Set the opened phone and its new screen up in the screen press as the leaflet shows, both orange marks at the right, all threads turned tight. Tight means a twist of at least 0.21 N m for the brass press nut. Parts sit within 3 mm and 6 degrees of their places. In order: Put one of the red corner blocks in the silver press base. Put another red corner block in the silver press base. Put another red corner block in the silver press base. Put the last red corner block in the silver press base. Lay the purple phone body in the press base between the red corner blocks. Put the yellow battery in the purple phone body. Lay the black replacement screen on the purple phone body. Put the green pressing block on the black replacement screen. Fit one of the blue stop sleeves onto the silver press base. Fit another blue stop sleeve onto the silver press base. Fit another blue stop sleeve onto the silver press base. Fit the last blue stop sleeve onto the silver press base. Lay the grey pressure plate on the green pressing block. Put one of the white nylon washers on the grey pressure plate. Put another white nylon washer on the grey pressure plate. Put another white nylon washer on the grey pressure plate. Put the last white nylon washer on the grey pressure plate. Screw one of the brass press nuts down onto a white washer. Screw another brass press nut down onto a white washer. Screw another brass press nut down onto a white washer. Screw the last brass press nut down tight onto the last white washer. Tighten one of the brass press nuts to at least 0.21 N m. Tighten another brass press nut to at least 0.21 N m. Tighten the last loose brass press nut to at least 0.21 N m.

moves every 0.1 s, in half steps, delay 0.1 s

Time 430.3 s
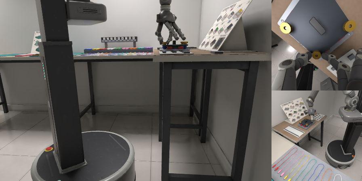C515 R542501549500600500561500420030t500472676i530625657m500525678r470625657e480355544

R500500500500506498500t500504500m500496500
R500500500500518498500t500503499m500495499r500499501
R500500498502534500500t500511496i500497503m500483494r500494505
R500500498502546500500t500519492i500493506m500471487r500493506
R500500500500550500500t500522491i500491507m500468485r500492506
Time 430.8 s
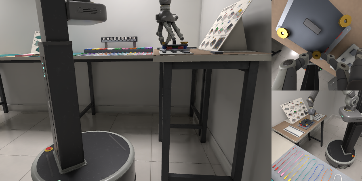C515 R542501548500600500544500410024t500475676i530623658m500522677r470622659e479356545

R500500500500552500500t500523491i500492506m500467485r500492506
R502498500500552500500i500492506m500468485r500492506
R506498500500552500500i500492505r500492505
R506498500500554498500i500492505r500492505
R504500498500554500500i500492505r500492505
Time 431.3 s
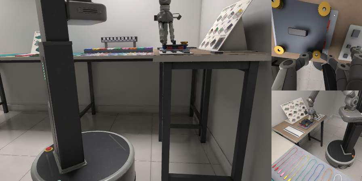C515 R542501549500600500496500400023t500475675i530609669m500521677r470609668e477357551

R502498498500554500500i500492505r500492505
R506498498498552498500i500492505r500492505
R508500497500552498500r500492504
R508498495500554500500
R513498491498550500500
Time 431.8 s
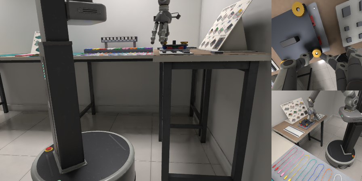C515 R540501550500600500448500415018t500477675i530599675m500518676r470598675e473360557

R515498487498532498500
hold
hold
R502500498500500500500
hold
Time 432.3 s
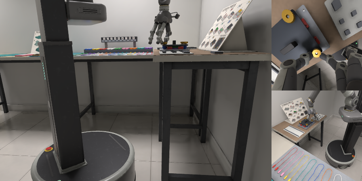C515 R541501550500600500432500426019t500477675i530598675m500519676r470596676e472362561

hold
hold
R504500496
R500500498500500500500
hold
R502500498
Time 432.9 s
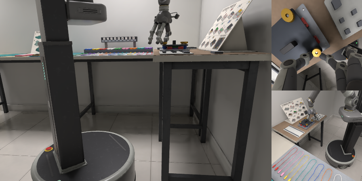C515 R540501551499600500432500427016t500478675i530598675m500517676r470596676e472362561

Rt500520492i500501499m500474488r500499501
hold
R513498487i500500499m500476488
Rt500516493i500498501m500478489r500499500
Ri500497501m500483491
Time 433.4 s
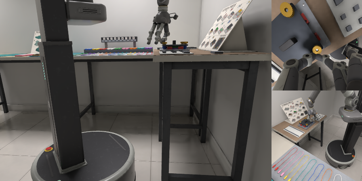C515 R538501552499600501432500426000t500487672i530598675m500504671r470595677e471362561

Ri500496501
R517498481t500507496i500503498m500491495r500506497
R517498479498498498500t500493501i500516491m500509503r500517491
R517498479498492498500t500480503i500523486m500526507r500527483
R519498479498484498500t500478503i500520487m500531507r500523484
R518500477498456498500i500515489m500533507r500514489
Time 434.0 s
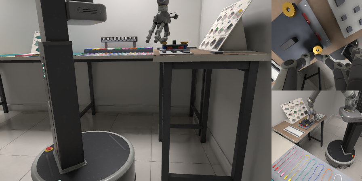C515 R539501553499600501435500424008t500477674i530613666m500507672r470615665e471362561

R514502475498426498500t500493501m500533507
R504500496502410500500m500512502
R498498506500406500500t500501500m500497500
R498498504500408498500i500501499m500492499
R502500500500412500500m500492499
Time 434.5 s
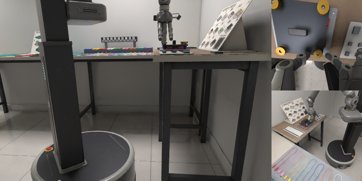C515 R541501550500600500504500400047t500466676i530624658m500536679r470624657e476358552

R502500500500440500500t500501500
R500500500t500501500
Rt500501500
Rt500502500m500498499
Rm500498500
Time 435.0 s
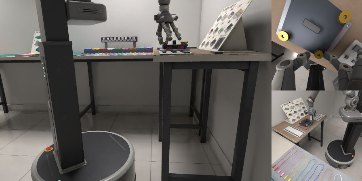C515 R541501550500600500539500408041t500467676i530625657m500531678r470624657e478356547

R500500500500500500500m500499500
Rm500499500
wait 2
R504498496m500498500
R511498491500502500500
R509498491m500499500
R502500496
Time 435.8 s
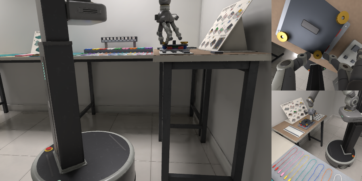C515 R542501549500600500538500408037t500469675i530625657m500529678r470624657e478356547

Rm500501500
hold
hold
Rt500504501m500495500
hold
R500500500500502500500t500505500m500495500
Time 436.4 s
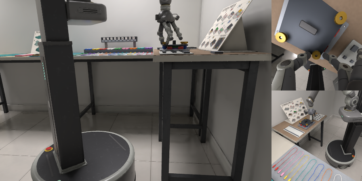C515 R542501549500600500538500407036t500469676i530625657m500529678r470624657e478356547

Rt500506500m500495500
Rt500501500m500495500
R500500500500504500500m500498500
R500500500500518500500t500509497i500497503m500487495r500498502
R500500500500534500500t500518493i500493506m500475489r500493506
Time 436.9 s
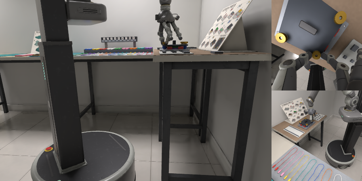C515 R542501549500600500536500407028t500472677i530625657m500523679r470624657e478356547

R500500500500544500500t500525490i500493506m500467484
R498498500500548500500t500523491i500492506r500492506
R500498500500550500500i500492506m500468485r500492506
R500500500500550500500i500492506r500492506
R500500500500550500500i500492505r500492505
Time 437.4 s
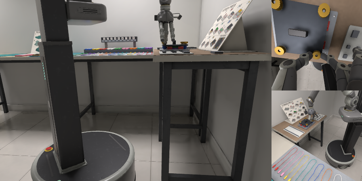C515 R542501549500600500496500400023t500475675i530615665m500521677r470615665e476358552

R500500500500550500500i500492505r500492505
R502498498500550500500i500492505r500492505
R506500496500550500500i500492505r500492505
R506500494500550498500
R502500496500546500500
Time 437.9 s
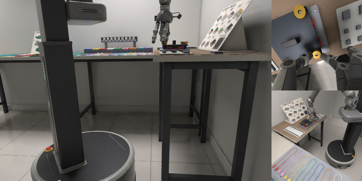C515 R542501549499600500450500413022t500475675i530603673m500521677r470603673e474361558

R500500498500528500500
hold
hold
R500500498500500500500
hold
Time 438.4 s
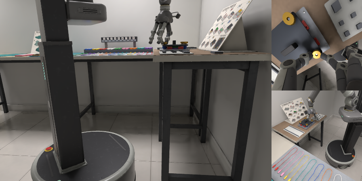C515 R542501549500600500432500426022t500476675i530599675m500521677r470599675e473362561

hold
hold
R500500500500500500500
hold
hold
hold
R500500500
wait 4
R504500494t500512496m500481493
R507500490500498500500t500501500m500498500
R507500490498492498500t500499500m500501500
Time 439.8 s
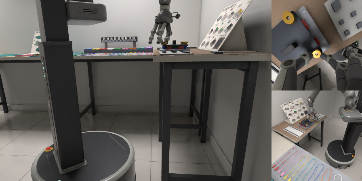C515 R541501550499600500432500427021t500476675i530599675m500521677r470599675e472362561

R507500492498480498500t500498500m500502500
R502500496500442500500t500497499m500502499
R500500498500406500500t500496499i500506497m500505499r500506497
R500498498500392500500t500495500i500514491m500506500r500514491
R500498500500398500500t500496500i500517488r500518488
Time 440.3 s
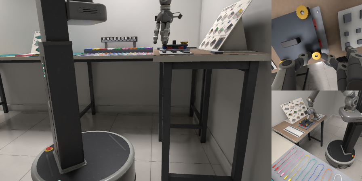C515 R542501548500600500470500405030t500471675i530601674m500525677r470601674e475359556

R502500502500438500500i500515489m500502501r500515489
Rt500499500i500512490r500511491
Ri500508494
Rt500501500i500505496r500505496
R500500500500500500500
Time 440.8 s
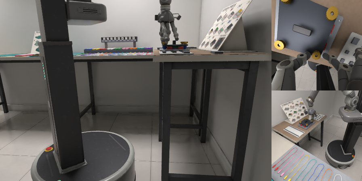C515 R543501549500600499518499402039t500468676i530622659m500529678r470618663e477357550

Rr500505496
Rr500505496
Rr500503497
Rt500503500m500496500
Rt500504500m500495500
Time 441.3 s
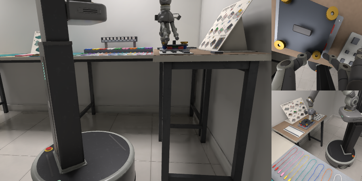C515 R543501549500600499518499402038t500469676i530624657m500529678r470623659e477357550

Rt500504500m500495500
R498500500502502500500t500504500m500495500
Rt500504500m500495500
R500498498500502500500t500504501m500499500
R500500500500504500500t500504499m500493497r500503497
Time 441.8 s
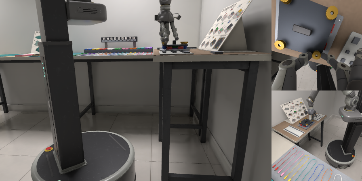C515 R542501549500600500517500401027t500473676i530624657m500523679r470621660e477357549

R500500500500518500500t500512495i500497503m500480492r500499500
R498500498500534502500t500520491i500493506m500468485r500496503
R500500500500544500500t500521491i500491508m500467485r500494505
R500498500500548500500t500522491i500492506r500495504
R498498500500548500500i500491506m500467485r500496503
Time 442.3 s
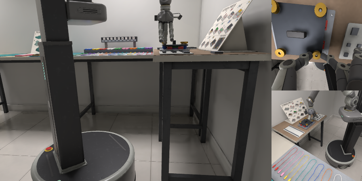C515 R542501549500600500489500401023t500475675i530617663m500521677r470613667e476358552

R500500500500548500500i500494504r500496503
R504498498500548500500i500498501
R506498498500548500500
R506498496500550498500
R502500498500546498500
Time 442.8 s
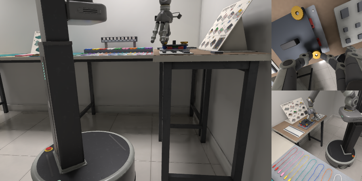C515 R542501549499600500446500416023t500475675i530603673m500521677r470609670e474361558

R500500498500528500500
R502500496500510500500
hold
hold
R500500500500500500500
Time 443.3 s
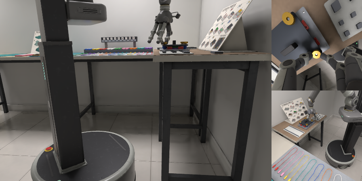C515 R541501549500600501432500427022t500475675i530602674m500520677r470609670e472362561

hold
hold
hold
R500500500
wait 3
Rt500515495i500504498m500478491
Rt500504499i500501499m500493498
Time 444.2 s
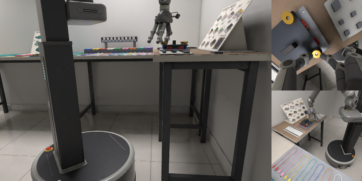C515 R541501550500600501432500427021t500475675i530602674m500520677r470609670e472362561

Rt500499500i500499500m500501500
Rt500498500i500499501m500502500
Rt500497500m500503500
Rt500496500m500503500
Ri500503498m500505500r500503498
Rt500498500i500510494r500507495
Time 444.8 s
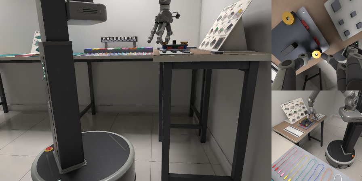C515 R541501549500600501432500427030t500471675i530603673m500524678r470609670e472362561

Ri500512492r500511492
Ri500512491r500510492
Ri500510492m500501500r500509493
Rr500505496
Ri500506495r500504496
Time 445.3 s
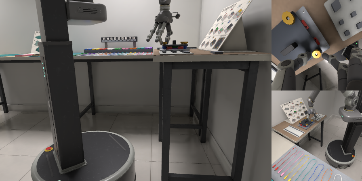C515 R541501549500600501432500427035t500470675i530615665m500528678r470621660e472362561

Rr500503497
Ri500505496
Ri500505496
Ri500505496
Ri500505496
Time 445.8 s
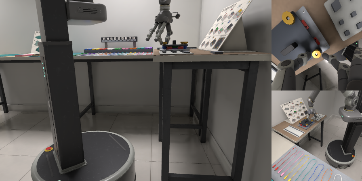C515 R541501550500600501432500427035t500470675i530621661m500528678r470625657e472362561

hold
R500500498500498500500
R504500496500492500500i500502498
R506500494500478500500
R504500496500452500500
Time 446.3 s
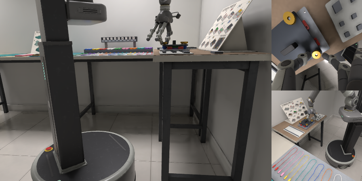C515 R542501549500600501436500423035t500470675i530623659m500528678r470625657e473362560

R500498498500432500500
R500498500500424498500
R500500500500430500500
R500500500500458500500
hold
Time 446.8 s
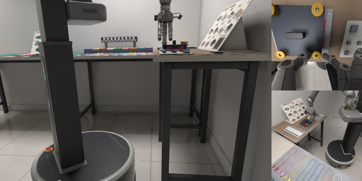C515 R542501549500600500492500400035t500470675i530623659m500528678r470625657e476358553

hold
hold
Ri500502498
Rt500504500m500495500
hold
hold
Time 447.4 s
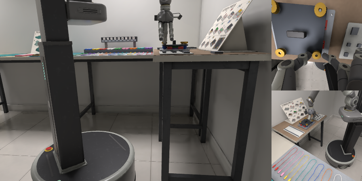C515 R542501549500600500494500400032t500471675i530622659m500526678r470625657e476358552

Rt500504500m500495500
Rt500499500
Rt500501500m500499500
Rt500505498i500501499m500493497r500497503
Rt500510497i500497503m500486495r500493506
Rt500511497i500493506m500483494r500493506
Ri500491507r500492506
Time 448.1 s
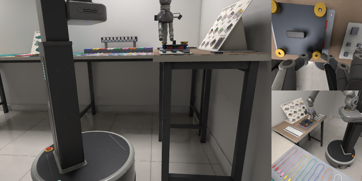C515 R542501549500600500493500400025t500474675i530621661m500522678r470622659e476358552

Rt500511497i500492506m500483494r500492506
Ri500494504r500492506
Ri500495503r500492505
Ri500495503r500492505
Ri500494504r500492505
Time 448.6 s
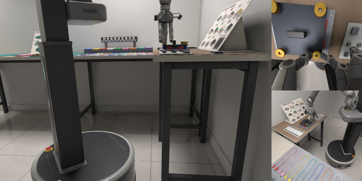C515 R542501549500600500494500400024t500475675i530609669m500522678r470610668e476358552

Ri500493504r500492505
hold
hold
Ri500498501
hold
